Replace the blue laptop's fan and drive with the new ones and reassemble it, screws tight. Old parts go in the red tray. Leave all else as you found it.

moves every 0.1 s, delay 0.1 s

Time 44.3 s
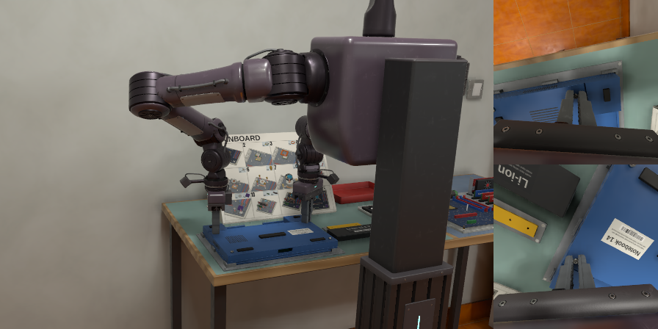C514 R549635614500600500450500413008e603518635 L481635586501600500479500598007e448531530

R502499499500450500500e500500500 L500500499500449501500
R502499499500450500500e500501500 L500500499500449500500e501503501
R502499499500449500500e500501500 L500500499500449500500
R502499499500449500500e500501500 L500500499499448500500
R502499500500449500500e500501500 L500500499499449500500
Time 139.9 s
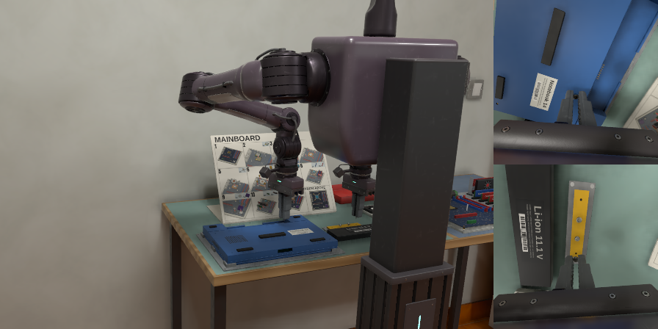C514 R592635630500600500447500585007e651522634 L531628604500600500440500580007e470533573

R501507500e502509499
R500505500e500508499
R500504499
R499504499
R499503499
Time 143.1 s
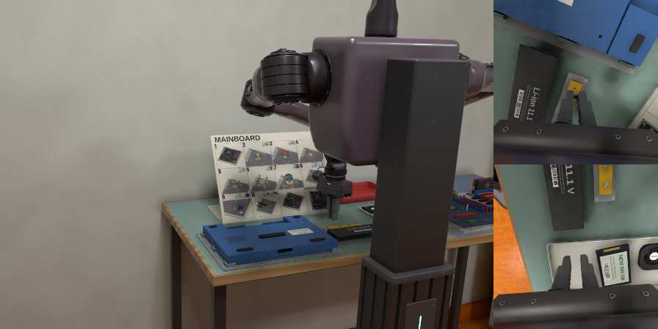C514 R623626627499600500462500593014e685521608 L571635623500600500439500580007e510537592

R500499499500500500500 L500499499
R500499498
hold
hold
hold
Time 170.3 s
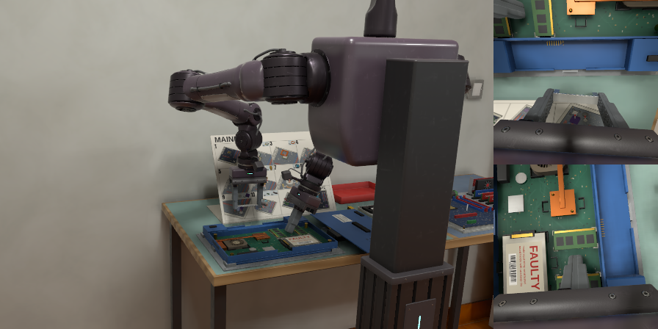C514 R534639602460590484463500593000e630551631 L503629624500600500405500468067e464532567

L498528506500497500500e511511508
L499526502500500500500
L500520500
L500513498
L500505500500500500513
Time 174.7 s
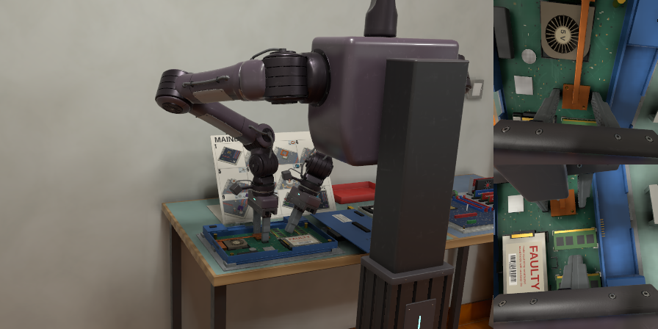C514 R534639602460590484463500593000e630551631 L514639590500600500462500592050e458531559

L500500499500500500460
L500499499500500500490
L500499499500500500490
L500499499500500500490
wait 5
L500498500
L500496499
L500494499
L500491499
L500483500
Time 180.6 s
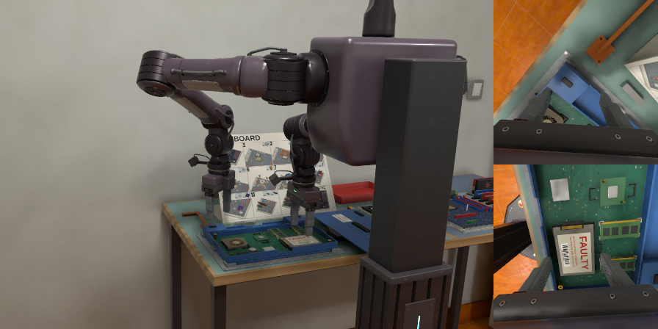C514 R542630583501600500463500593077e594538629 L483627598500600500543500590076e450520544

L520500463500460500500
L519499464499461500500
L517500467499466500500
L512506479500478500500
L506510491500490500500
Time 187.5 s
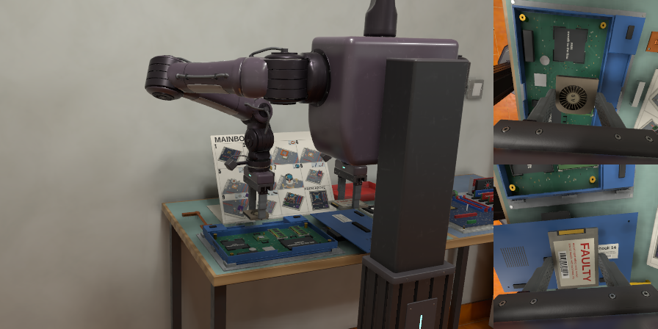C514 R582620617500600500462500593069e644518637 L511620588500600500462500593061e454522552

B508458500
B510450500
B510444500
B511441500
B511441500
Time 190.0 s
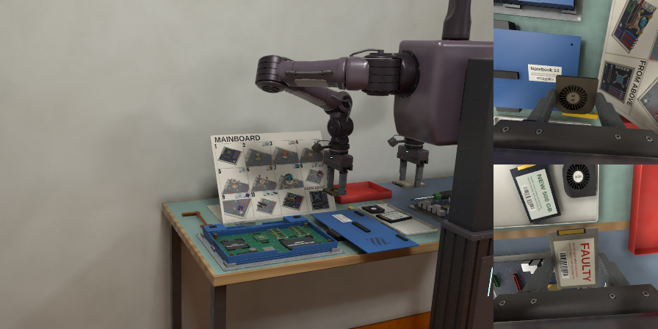C514 R647620678500600501462499593069e710518700 L576620649500600501462499593061e520522613

hold
hold
hold
hold
L501499499500501500500
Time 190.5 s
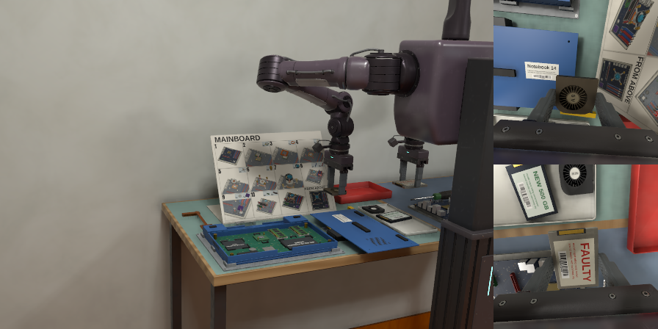C514 R648620679500600500462500593069e710518700 L577620650500600500462500593061e520522614

L506500504500507500500
L512500509500515500500
L520499514500525500500
L527498519500533500500
L530499521500537500500e526497535
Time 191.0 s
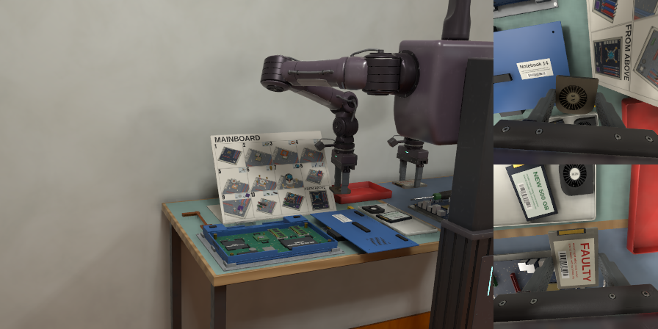C514 R647620679500600500462500593069e710518700 L583620655500600500491500600061e524522621

L531499522501539500500e528495533
L531499522501539500500e530495531
Re500500500 L531499522500540500500e530495528
L527499522500540500500e529494525
L524499524501540500500
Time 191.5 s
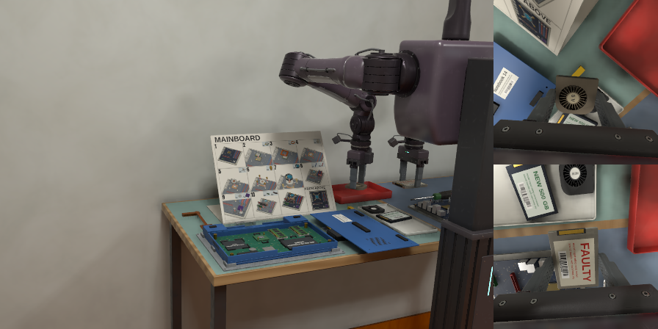C514 R648620679500600500462500593069e710518700 L600620669500600500562500578061e539520639

L517499524501540500500
L511499525500540500500
L504499525500539499500
L499499525500540499500
L494499525500540500500e513488506
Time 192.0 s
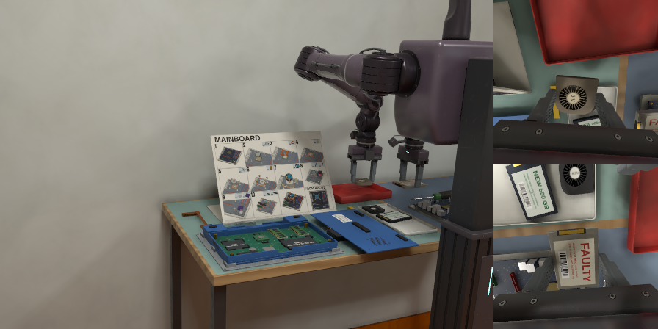C514 R648620679500600500462500593069e710518700 L606620684500600500599500513061e551515648

L490499525501540500500e516485506
L488499526501540500500e514489505
L486499527500540500500e515491505
L485499527500540500500e515493505
L486500526500539500500e510502504
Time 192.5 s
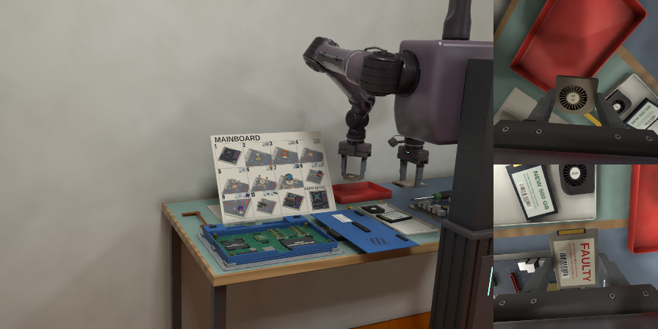C514 R648620679500600500462500593069e710518700 L599620699500600500580500440061e559508652

L489504522501535500500e507512504
L490511517500529500500e509516505
L494515510500517500500e506520504
L498515504501506500500e504520502
L499509499e501512501
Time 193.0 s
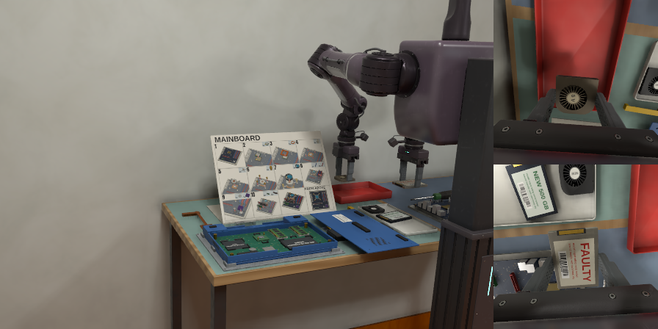C514 R648620679500600500462500593069e710518700 L594626709500600500541500409061e563514654

Le502506501
L499499498
hold
L500502498
L501507500500501500500
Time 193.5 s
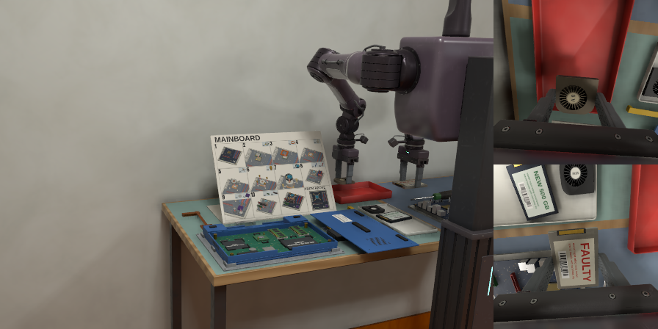C514 R648620679500600500462500593069e710517700 L594628709500600500540500409061e562517654

L501515500499502500500
L501522500500502500500
L502525500e508526502
L500522499e505528501
L499516498
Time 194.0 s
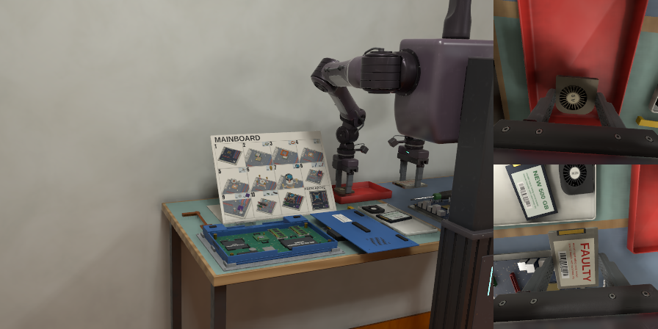C514 R648620679500600500462500593069e710518700 L595639710500600500538500408061e566525655

L499508499
L500505498500500500515
hold
L500501499500500500500
hold
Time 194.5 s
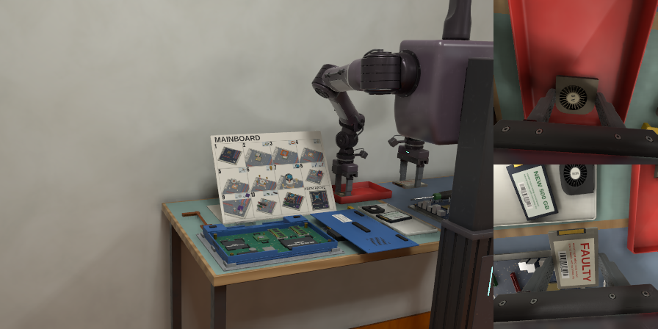C514 R648620679500600500462500593069e710518700 L595642710500600500538500408061e567529655

hold
hold
hold
hold
L499499498
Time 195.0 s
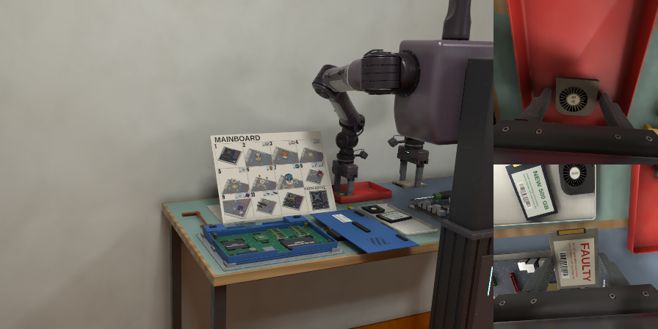C514 R648620679500600500462500593069e710518700 L595643710500600500538500408076e567530655

hold
L498499498
hold
L499499498
hold
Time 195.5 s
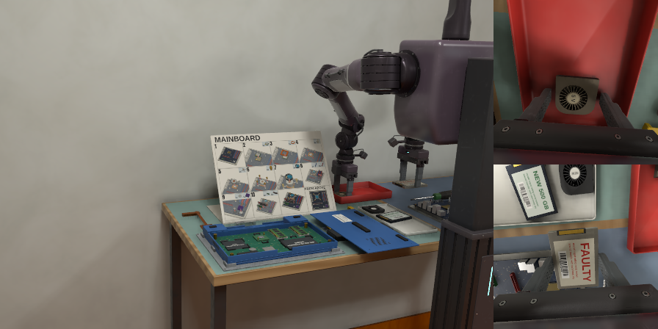C514 R648620679500600500462500593069e710518700 L594642710500600500538500408076e567530655

hold
L499491498
L499481498
L500469498
L501461496
L505461489500496500500
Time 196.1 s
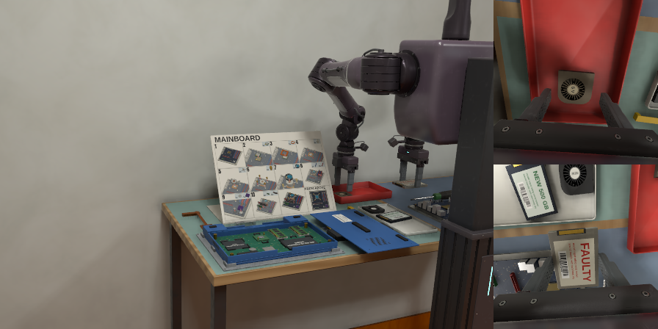C514 R648620679500600500462500593069e710518700 L595632709500600500538500408076e564524654

L510469480500492500500
L515481472500488500500
L519491466499485500500
L521497463499484500500
L519500463500483500500
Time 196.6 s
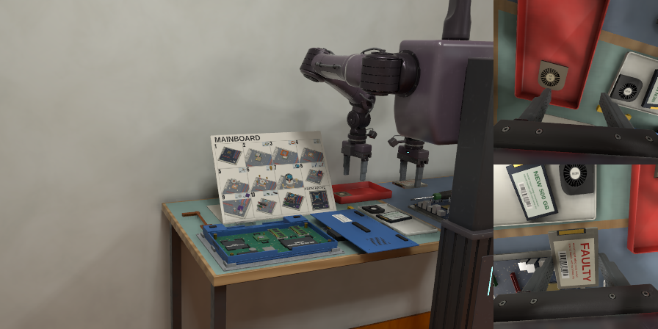C514 R648620679500600500462500593069e710518700 L603621696500600500556500417076e556516651

L514500463500483500500
R499499500 L507499464500483500500
R495499505 L497499465500483500500
R489499513 L488500466500484500500
R483499523500499500500 L479500468499484500500
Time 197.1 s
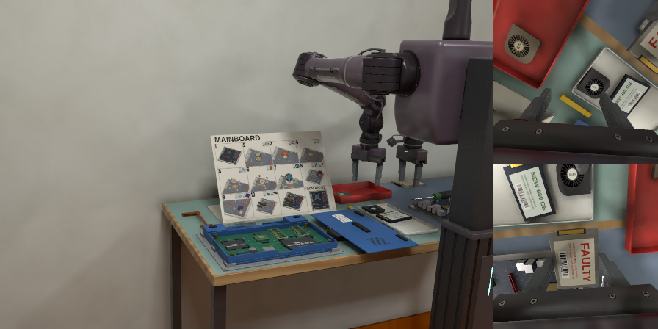C514 R646620681500600500462500593069e710518700 L608620677500600500580500440076e550520648

R477499531 L471500470499485500500
R474499536 L468500473500486500500
R473499537501499500500e474498504 L468500474500486500500
R473499538e471497504 L469499474500486500500e471497472
R473498538501499500500e470499502 L471499476500487500500e474497471
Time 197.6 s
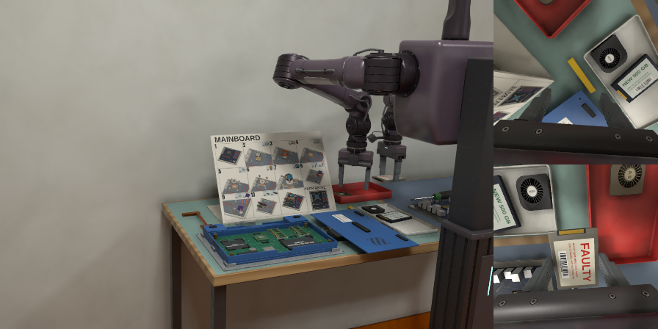C514 R632620700500600500461500592069e700518701 L592621661500600500594500465076e534521634

R473498538e468501501 L478500481500490500500e480497477
R474500537501499500500e467503500 L486500487500494500500e489498484
R481506529e472507499 L493499494e495499492
R488512519500499501500e479509498 L499500498499499500500
R495515509
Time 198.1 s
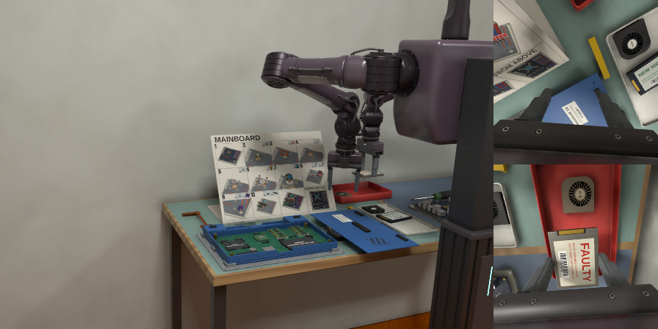C514 R618622718500600500459500591069e683519701 L583621654501600500598499478076e525519623

R500513502
R502507499501500500500
R501501499
hold
hold
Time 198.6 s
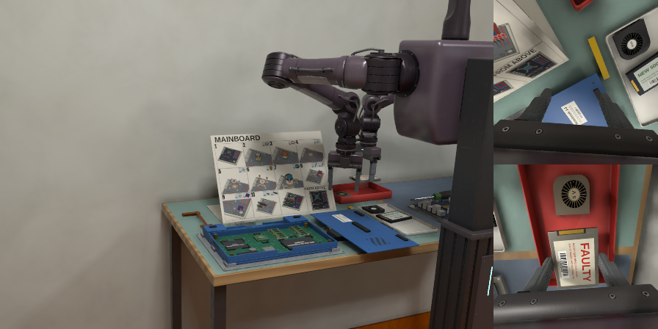C514 R617627719500600500459500591069e680522700 L584621654501600499598499478076e525520623

hold
hold
hold
L502499500
hold
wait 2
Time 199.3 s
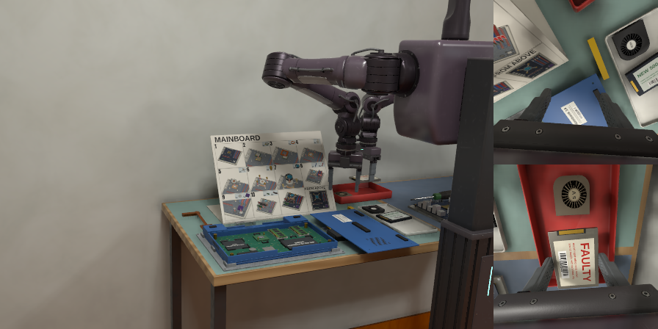C514 R617627720500600500459500591069e680522700 L584621654501600499598499478076e525520623

R503507500500501500500
R504515501500502500500
R504522501
R503525501500501500500
R502522499
R501516499
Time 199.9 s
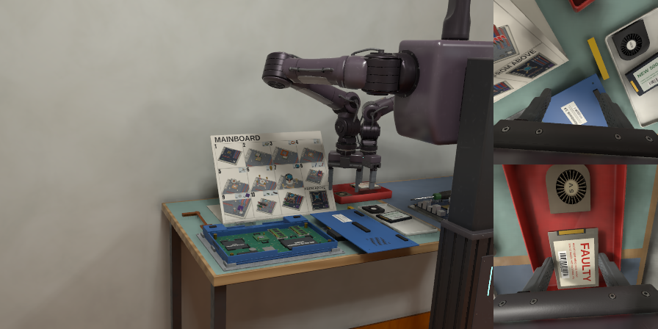C514 R618636721500600500461500592069e678528700 L584621654501600499598499478076e525520623

R501509499
R501504499500500500510
R501501499500500500507
hold
hold
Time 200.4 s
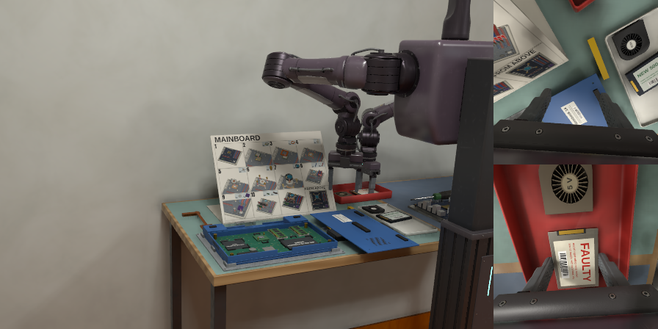C514 R618642720500600500461500592069e677531699 L584621654501600499598499478076e525520623

hold
hold
hold
hold
hold
R501489499
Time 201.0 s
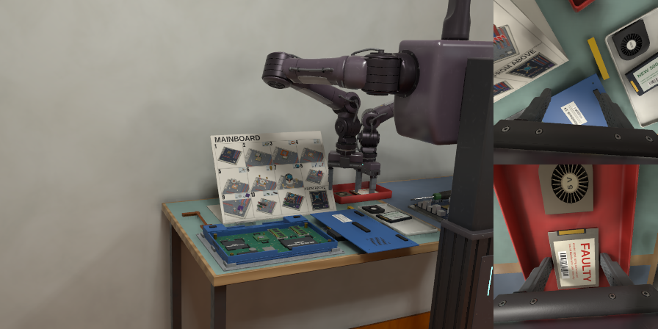C514 R618642720500600500461500592076e677531699 L584621654501600499598499478076e525520623

R501478499
R501465498
R504457493e512475504 L502499499
R513461481e521475504 L507499501501497501500
R521472468e529482503 L513500504501493501500
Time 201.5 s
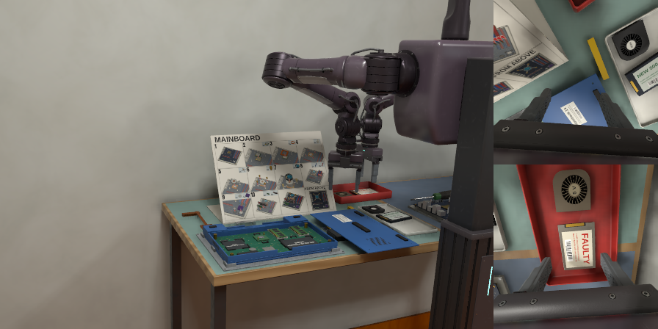C514 R619625718500600500461500592076e682523701 L584621654500600499598499479076e525520623

R527485460e532491500 L521500508500489500500
R530495456e531497499 L527499511500486500500
R530500454e529501498 L531499512500484500500
R529501454 L532500512500482500500
R527500456 L532500512500482500500e528507524
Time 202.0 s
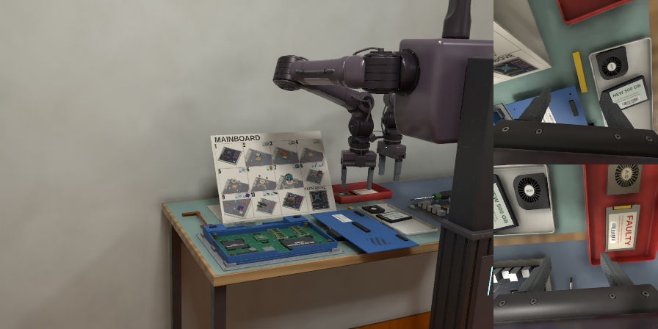C514 R636620696500600500461500592076e700517701 L598621660500600500600500504076e534522634

R525499460e518501495 L531500512500483500500e530498524
R519499469e513499497 L530500512500483500500e529499521
R512500480 L526503511501484500500e526504516
R505500490 L518513507501489500500e519511510
R501500496 L510521503500495500500
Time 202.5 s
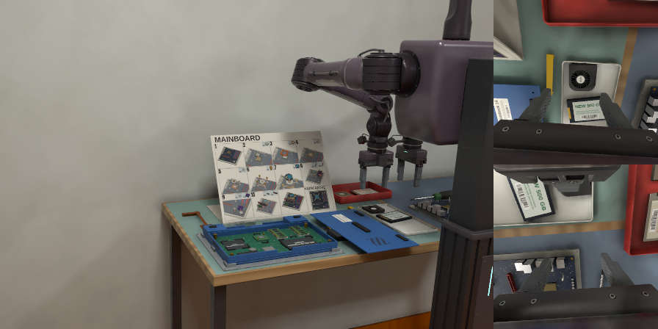C514 R647620680500600500461500592076e709518700 L614622668500600500594500535076e548524647

L504521501
R499499499 L500517499
L499509498
hold
hold
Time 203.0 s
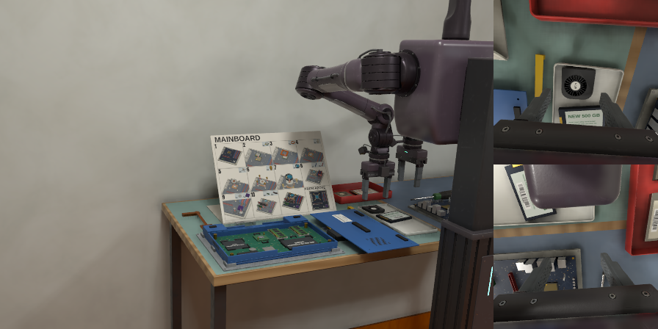C514 R647620680500600500461500592076e709518700 L615631668500600499593501538076e553530648

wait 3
R499500499 L499499499
hold
L499499499
hold
hold
L501505500500499500495
L502512501
L502517501500499500500
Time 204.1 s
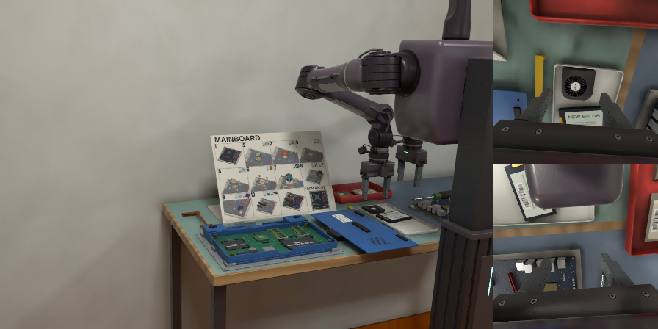C514 R647620680500600500461500592076e709518700 L615632669500600499592500538076e553530648

L502519501
L501516500501499500500
L500511499
L499507499
L500504499
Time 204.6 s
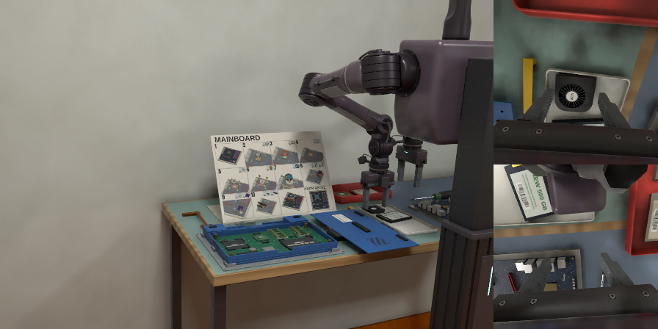C514 R647620680500600500461500592076e709518700 L616641670499600500592501540071e555536648

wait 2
L499499499500500500460
L499499499500500500460
L499499499500500500460
hold
L500500499500500500460
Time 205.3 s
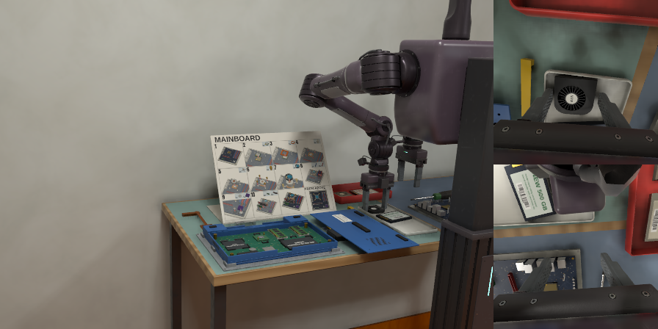C514 R647620680500600500461500592076e709518700 L616642670500600500592501540066e556536648

L500500499500500499490
L500500499500500499490
L500500499500500500490
hold
hold
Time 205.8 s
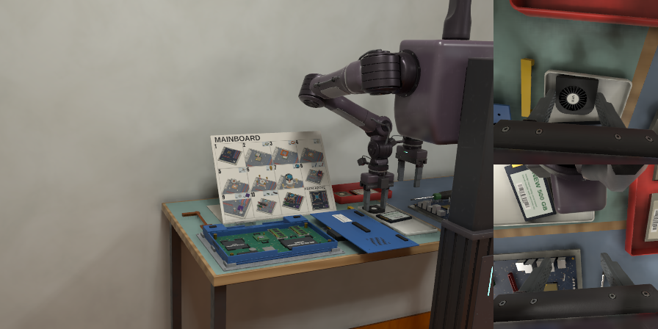C514 R647620680500600500461500592076e709518700 L616642670500600500592500540061e556536648

hold
hold
L500491498
L500480498
L498466499
L495457497
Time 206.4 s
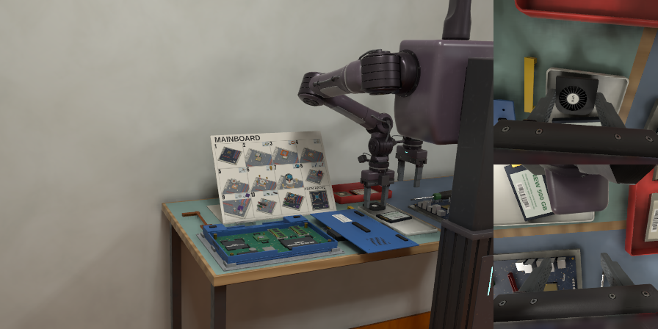C514 R647620680500600500461500592076e709518700 L616638670500600500592500540061e554534648

L482461491e478476492
L468471485e469477484
L458483481
L453494478
L455500478
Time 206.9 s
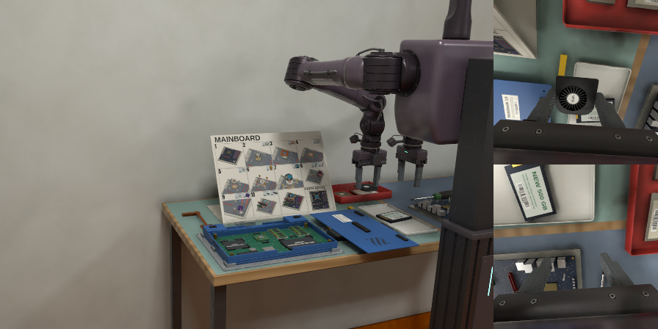C514 R647620680500600500461500592076e709518700 L604620664500600500592500540061e540523641

L460500481
L470500486
L481500490
L491499495
L498499499
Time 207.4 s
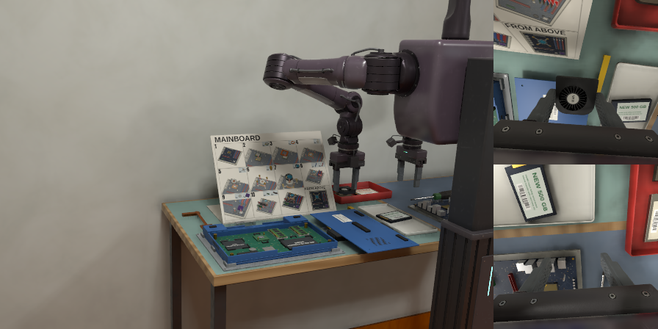C514 R646620680500600500461500592076e709518700 L585620654500600500592500540061e525521624

hold
hold
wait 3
L501500499
hold
hold
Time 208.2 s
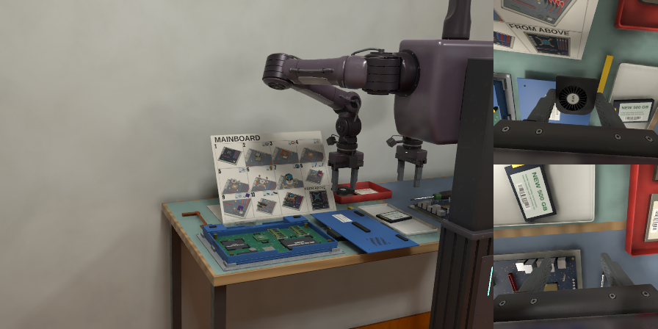C514 R647620680500600500461500592076e709518700 L584621654500600500592500540061e525521623

hold
B497502500
B487509500
B474518500
R499497494 B463526499
B458529499
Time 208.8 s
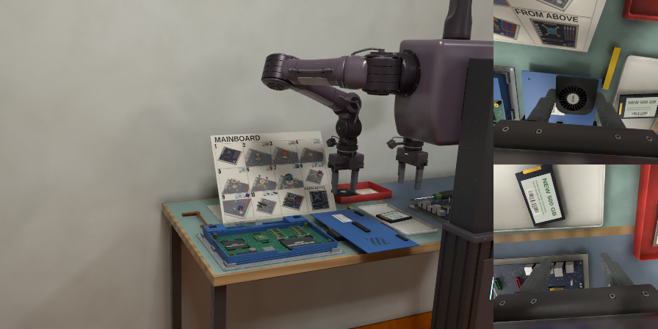C514 R645621672500600499461501592076e708518693 L583621646500600499592501539061e524521617

B458529500
L500500501 B465524500
B477516500
B491507500
B499505500
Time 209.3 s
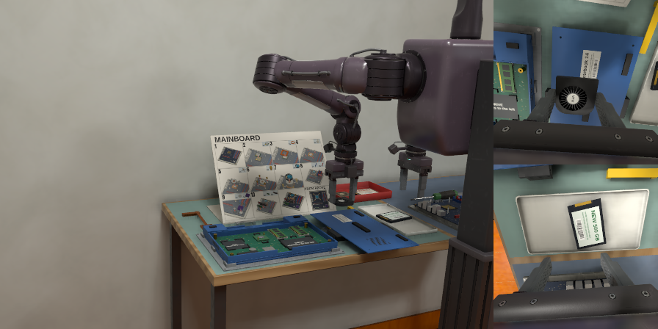C514 R639620647500600500461500592076e703518669 L577620622500600500592500540061e519521593

B501513499
B499525499
B496536500
B494545500
B493552500
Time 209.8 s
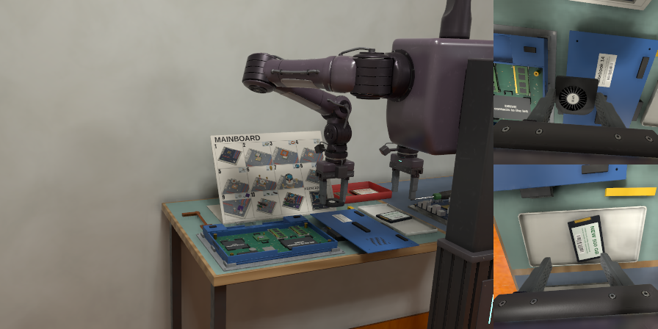C514 R629620644500600500461500592076e693518665 L567621618500600499592501539061e509521588

B493557499
B494558499
B495558498
B494557499
B494554499
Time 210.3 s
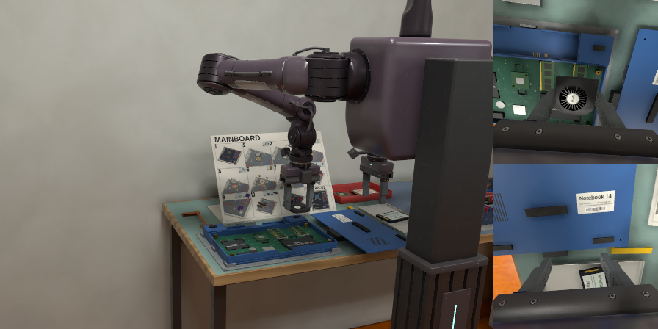C514 R598620627500600500462500592076e661518646 L536621601500600499592500539061e476521571

B495549500
B496542500
B497532499
B498522499
B499512500
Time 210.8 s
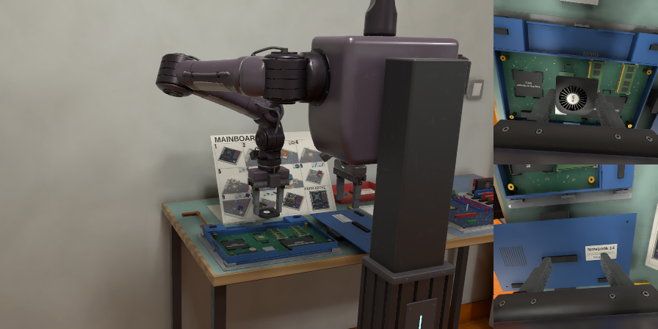C514 R579620617501600500462500592076e644518637 L517621591500600500592500539061e460521562

hold
hold
hold
hold
hold
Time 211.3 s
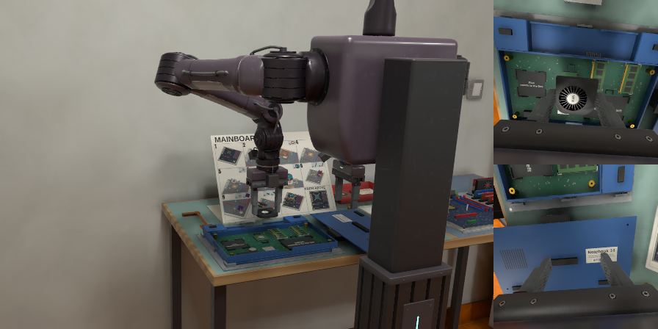C514 R579620616500600500462500592076e642518636 L517620591500600499592500539061e457521561

R506499503
R516499509500499500500
R527500516500498500500
R534500522500497500500
R539499526500497500500
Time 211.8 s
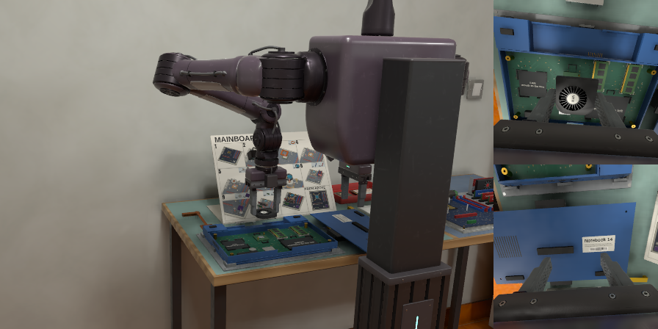C514 R587620622500600500460500591076e649517633 L516621591500600500592500539061e457521561

R541499526500497500500e536493480
R541499526501496500500
R540499527501496500500
R540499526500497500500
R540500526500497500500e523506480
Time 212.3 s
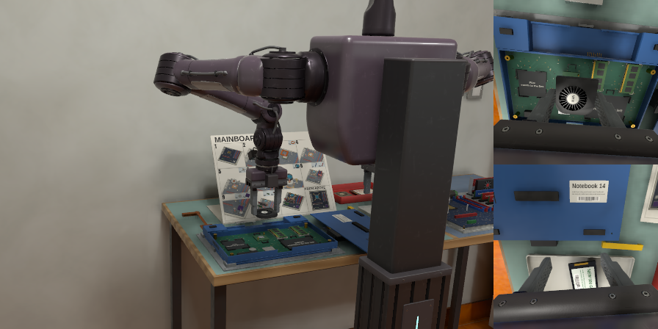C514 R609620638500600500454500589076e670515622 L516620591500600500592500539061e457521561

R539501525500496499500
R536504523500496499500
R524513516
R512521507
R504521502
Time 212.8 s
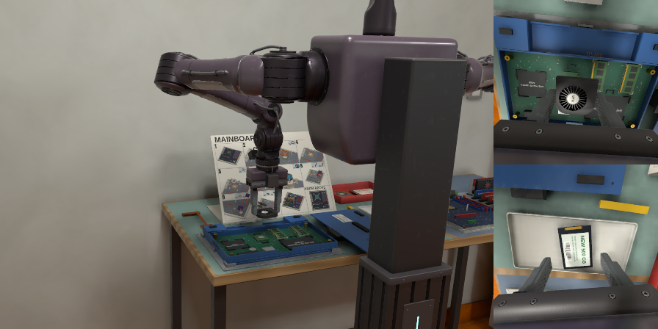C514 R627625651500600499449501586076e679518614 L516620591500600500592500539061e457521561

R500516500501500500500
R499508499
hold
hold
hold
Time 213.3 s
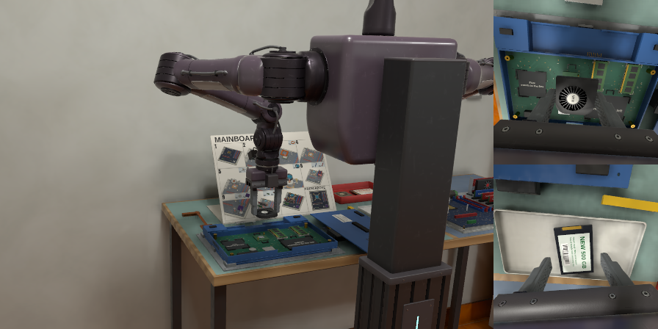C514 R627631651500600500449500586076e678520616 L516620591500600500592500539061e457521561

hold
R500505499500500500508
R501511499
R502516499
R501518499
R501516498
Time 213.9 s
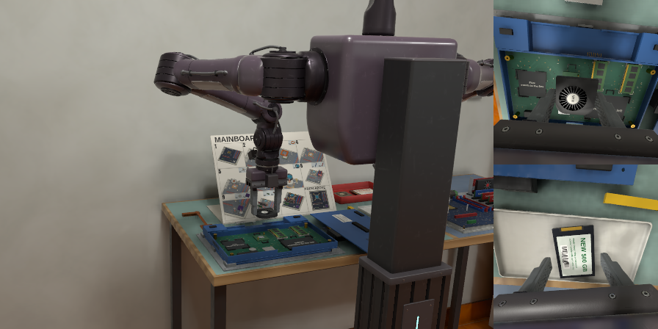C514 R628635651500600500449500586079e676521617 L516620591500600500592500539061e457521561

R500511498
R500507499
R500504499
hold
R499499499e500503500
